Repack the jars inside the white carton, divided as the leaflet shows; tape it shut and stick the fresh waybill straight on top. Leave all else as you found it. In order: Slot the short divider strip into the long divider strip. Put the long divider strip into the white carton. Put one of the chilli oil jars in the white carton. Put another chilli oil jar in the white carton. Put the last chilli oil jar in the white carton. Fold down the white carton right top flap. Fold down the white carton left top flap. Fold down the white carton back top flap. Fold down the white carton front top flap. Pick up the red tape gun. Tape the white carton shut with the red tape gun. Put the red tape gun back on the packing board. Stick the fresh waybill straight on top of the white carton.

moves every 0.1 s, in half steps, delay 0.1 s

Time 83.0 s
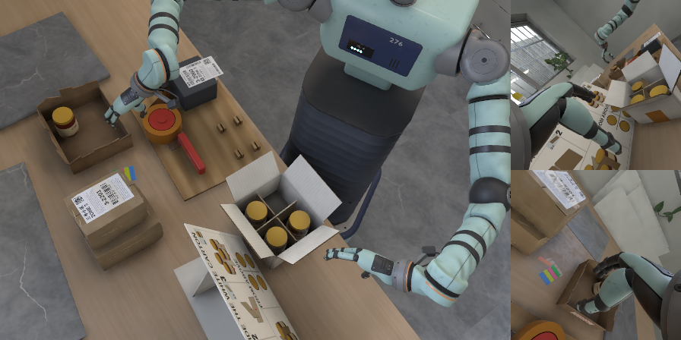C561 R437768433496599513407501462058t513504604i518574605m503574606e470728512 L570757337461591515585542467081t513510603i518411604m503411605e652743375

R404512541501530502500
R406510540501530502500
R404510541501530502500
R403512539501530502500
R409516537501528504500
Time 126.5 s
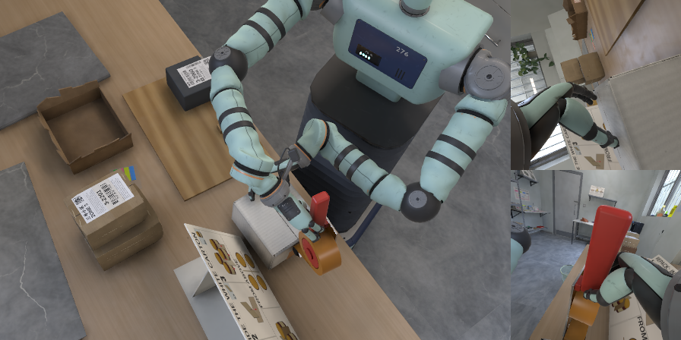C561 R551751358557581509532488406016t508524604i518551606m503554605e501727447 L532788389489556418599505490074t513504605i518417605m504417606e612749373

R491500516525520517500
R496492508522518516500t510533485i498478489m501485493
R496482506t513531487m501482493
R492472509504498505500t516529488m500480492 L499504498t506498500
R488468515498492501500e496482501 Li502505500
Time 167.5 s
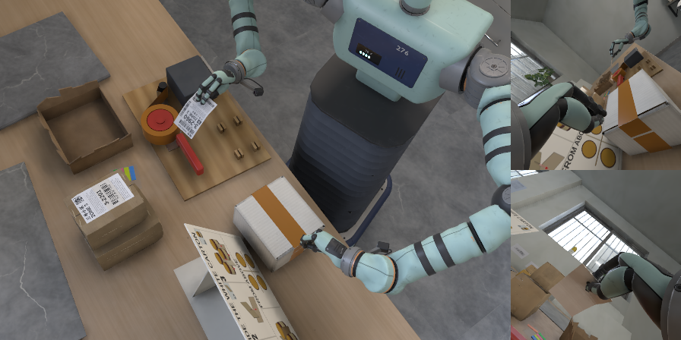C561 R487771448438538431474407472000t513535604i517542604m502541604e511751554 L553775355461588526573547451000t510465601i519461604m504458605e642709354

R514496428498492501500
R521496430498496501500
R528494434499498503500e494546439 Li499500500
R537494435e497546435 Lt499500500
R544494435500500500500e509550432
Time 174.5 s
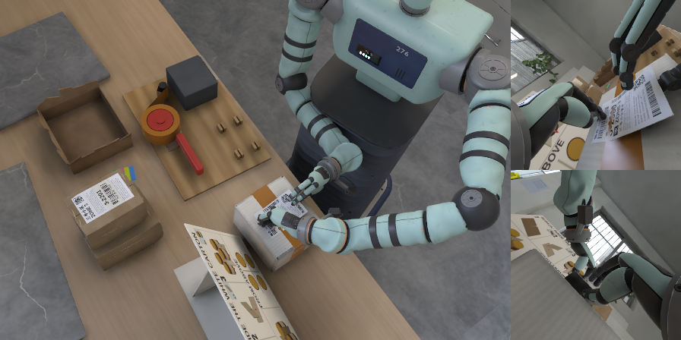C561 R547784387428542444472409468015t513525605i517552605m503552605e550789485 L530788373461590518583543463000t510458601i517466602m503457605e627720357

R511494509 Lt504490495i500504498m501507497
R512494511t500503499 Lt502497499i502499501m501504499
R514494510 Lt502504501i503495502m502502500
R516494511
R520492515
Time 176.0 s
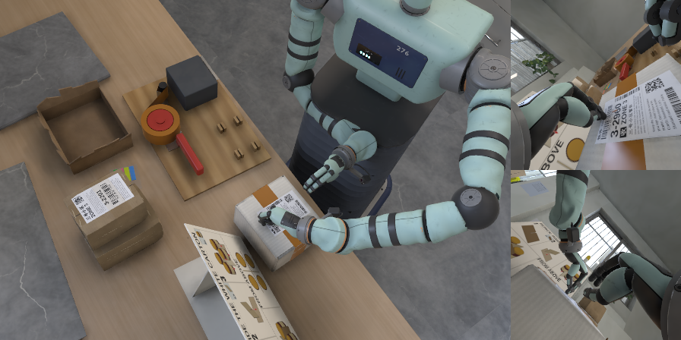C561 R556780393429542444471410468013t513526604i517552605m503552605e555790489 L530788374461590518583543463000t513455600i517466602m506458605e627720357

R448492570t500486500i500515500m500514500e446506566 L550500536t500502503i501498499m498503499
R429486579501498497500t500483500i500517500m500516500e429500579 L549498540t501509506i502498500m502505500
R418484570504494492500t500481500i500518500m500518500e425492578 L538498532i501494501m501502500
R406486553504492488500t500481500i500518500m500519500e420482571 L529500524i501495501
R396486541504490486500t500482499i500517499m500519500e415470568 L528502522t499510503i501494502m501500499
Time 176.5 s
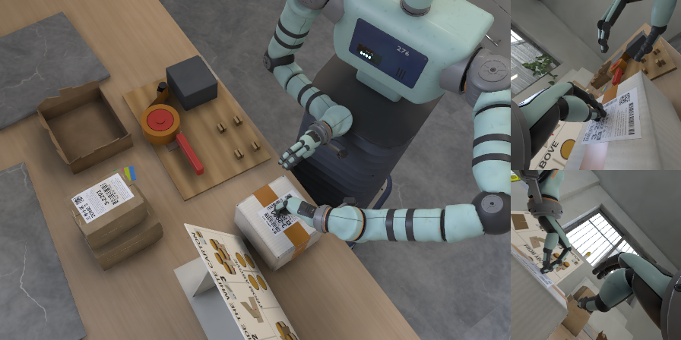C561 R540778410433547442469412465055t512506604i517574606m503573605e541790506 L540788381461590517583543463000t511456603i519462602m502457607e636720354

R394484537505488484500t500487499e413460567 L537502528
R405484536506488485500i500507499e418454563 L543502534t498510503i502497502
R444488523502492493500 L531502523i502497501
R482492508499498498500 L511502513
L489502523i501497501
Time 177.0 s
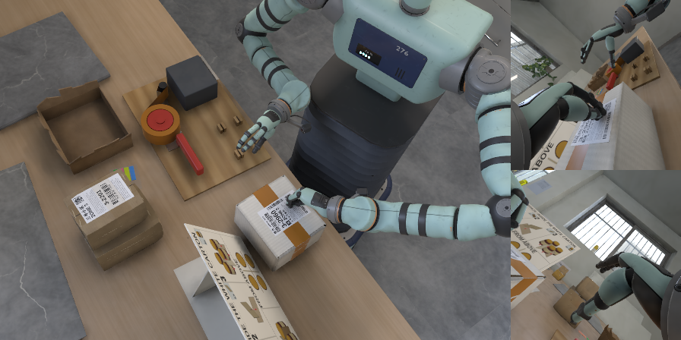C561 R518775418445556438463417458081t512490603i517588605m503589605e520780523 L548788387461590517583543463000t511457603i520460603m503456606e644721354

L477502537
L483502531t499506501i500499501m500501500
L495502510t499504501i499500501m500502500
L514502485t500504501
L530502463t502489494i498509497m501507497
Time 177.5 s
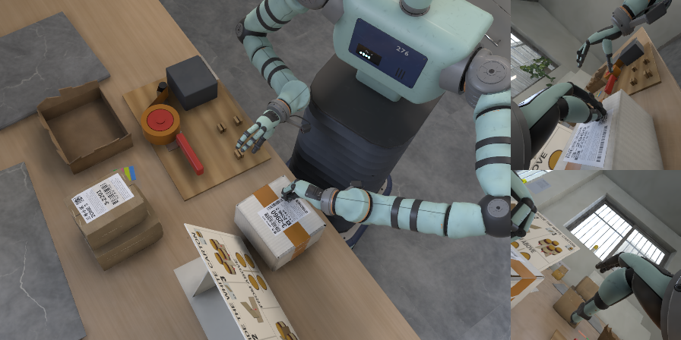C561 R518775418445556438463417458081t512490603i517588605m503589605e520780522 L545788391461590517583543463000t511457603i520460603m503457606e641723354

L537502454t502492495i498507497m501507496
L535502454t502494496i497505498m501506496
L522502472t501495497i497503499m501507497
L506502494t503486492i497509496m502509495
L487502519t502488494i498509496
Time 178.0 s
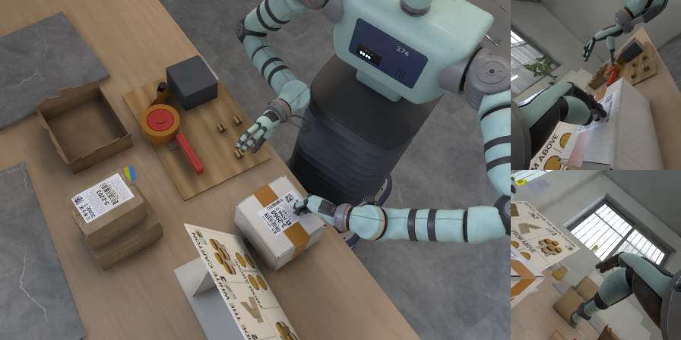C561 R518775418445556438463417458081t512490603i517588605m503589605e520780522 L552788382461590518582543463000t512455601i519463603m502457606e648720354

L471502533t501496497i500505498m501506497
L449500506t500505501i502500500m499503499
L435500475t499507502i503497502m499502500
L441500492
L460500524t498505501i501498501
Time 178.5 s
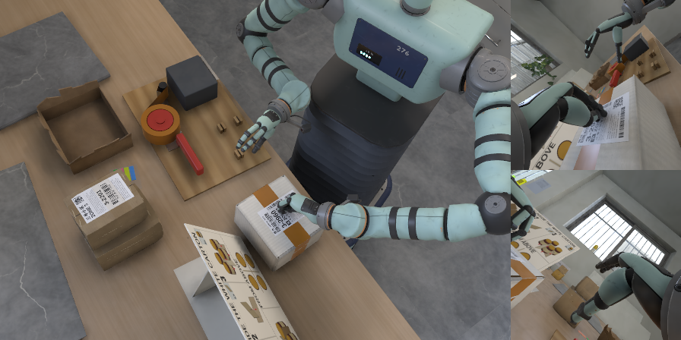C561 R518775418445556438463417458081t512490603i517588605m503589605e520780522 L540788382461591518583543463000t512456601i520462604m503459605e638720354

L479500526
L497500509i501499501
L514500485t497504501
L530500465i502498501
L537500454t497504501
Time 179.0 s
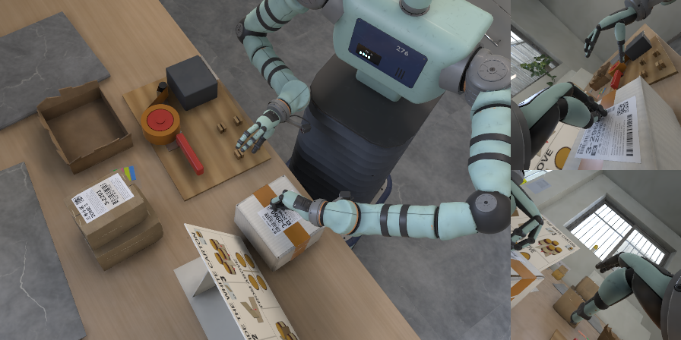C561 R517775418445556438463417459081t512490603i517588605m503589605e520780522 L539788382461590517583543463000t512457600i520462604m503458605e636720355

L535500454
L522500472
L507500496
L488500521
L472500535
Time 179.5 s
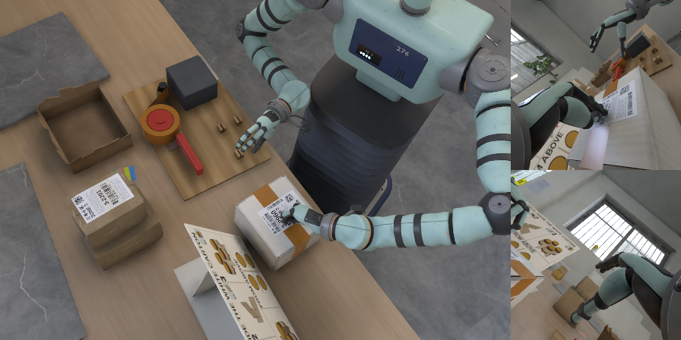C561 R518775418445556438463417458081t512490603i517588605m503589605e520780522 L543788376461590517583543463000t512457600i521461605m503459605e640719354

L454500507
L442502479
L446502497
L460502526
L479502526t496503500
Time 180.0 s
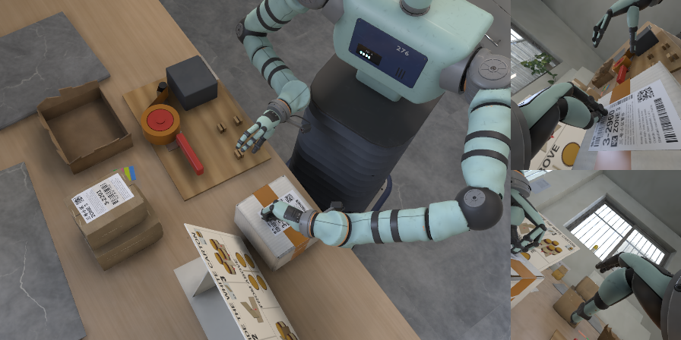C561 R518775418445556438463417458081t512490603i517588605m503589605e520780522 L530788379461591518583542463000t512458600i521461605m503460604e626720357

L497502509
L514502485
L530502465i501498501
L537502454
L535502454
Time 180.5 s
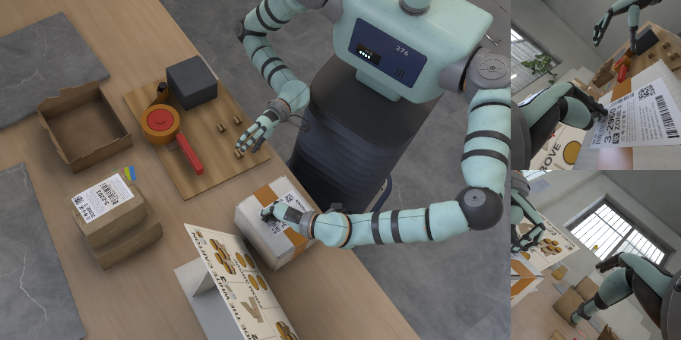C561 R517775418445556438463417459081t512490603i517588605m503589605e520780522 L534788374461590517583543463000t512458599i522461605m503458605e630719356

L524502471
L511502488
hold
hold
hold
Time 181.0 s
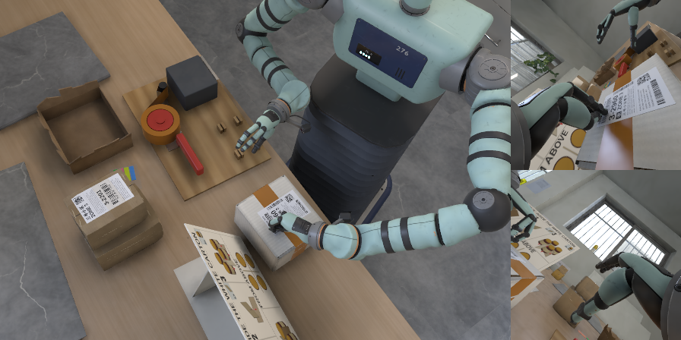C561 R518775418445556438463417459081t512490603i517588605m503589605e520780522 L536788370461590517583543463000t512458599i522461605m503458605e632719355

hold
hold
R502498499
R504496499
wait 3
L504468501t496508503i501495502m501497501
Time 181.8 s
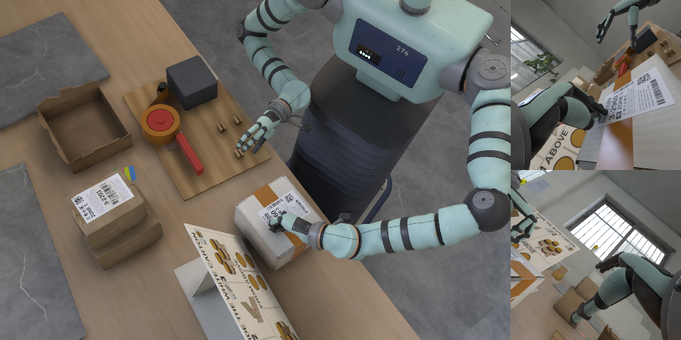C561 R518775418445556438463417459081t512490603i517588605m503589605e520781522 L536788370461590517583543463000t512458599i522461605m503458605e632719355

L512436498500498500500t495526505i503481504m499480504
L531430492501494502500t494542504i502459502m498460503
L554444486501488502500t496547501i500457499m499460501
L574454482501484504500t502532498i498469496m501474498
R503498501 L585460478501484504500t503519497i497484496m502484496
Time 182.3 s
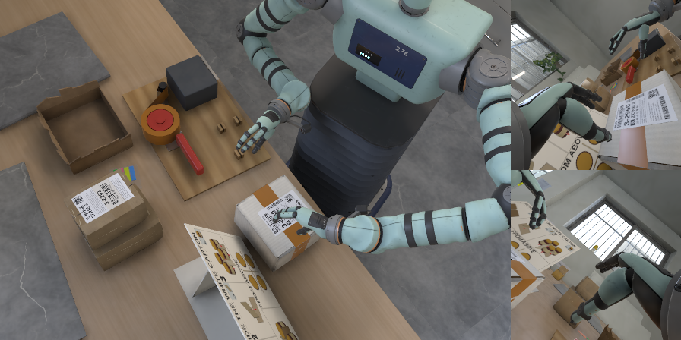C561 R518775418445556438463417459081t512490603i517588605m503589605e520781522 L545774367459590514584544469065t507499604i524421607m502422608e642708354

L591464476503482503500t502508498i497493497
L589464477504482505500i497495498
L589466477502482506500t502501501
L589466477501482504500
L589464477501482504500i499497499
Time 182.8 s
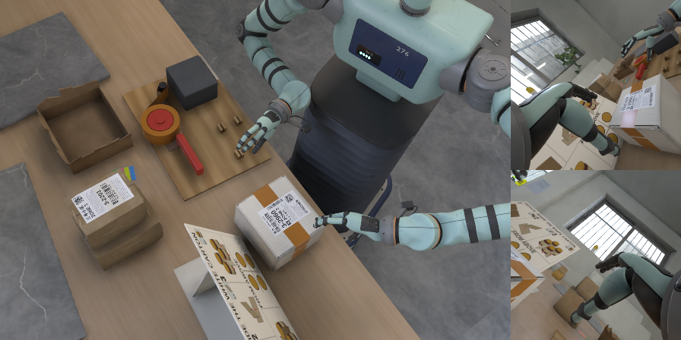C561 R518775417445556438463417458081t512490603i517588605m503589605e520781522 L569764360453588508586548485081t510511602i519414605m503410605e670704357

L581466477501482504500t501499500
L551478487
Lt501500500i499498499
L500498500
L498500501500500500500
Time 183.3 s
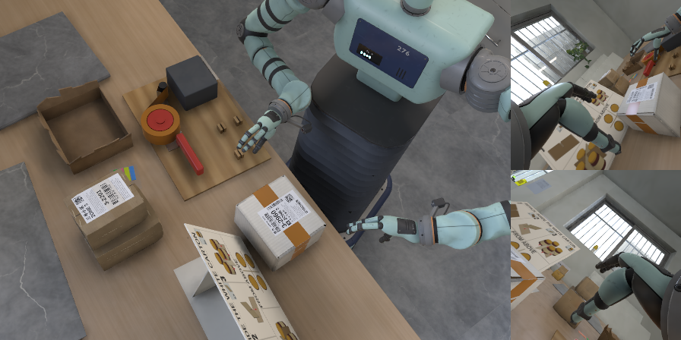C561 R518775417445556438463417458081t512490603i517588605m503589605e520781522 L583759356450587504586550494081t512511603i518413605m503410605e687699365

hold
hold
hold
L501496502
hold
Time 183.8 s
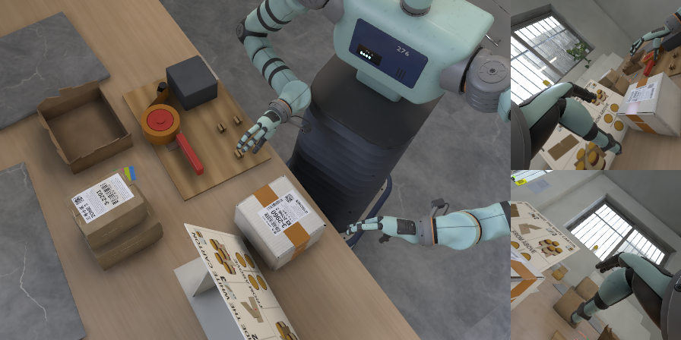C561 R518775417445556438463417458081t512490603i517588605m503589605e520781522 L583759356450587504586550494081t513511603i518414605m503410605e687699366

hold
hold
hold
hold
hold
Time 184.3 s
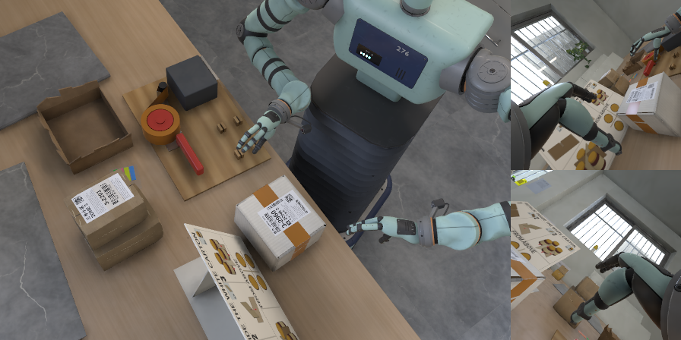C561 R518775417445556438463417458081t512490603i517588605m503589605e520781522 L583759356450587504586550494081t513511603i518414605m503410605e687699366

hold
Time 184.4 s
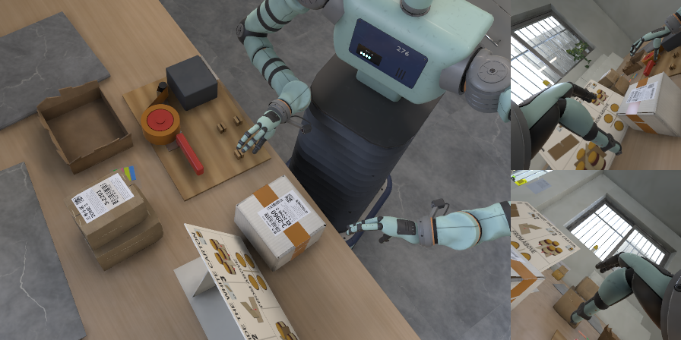C561 R518775417445556438463417458081t512490603i517588605m503589605e520781522 L583759356450587504586550494081t513511603i518414605m503410605e687699366

hold
hold
hold
hold
hold
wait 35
done
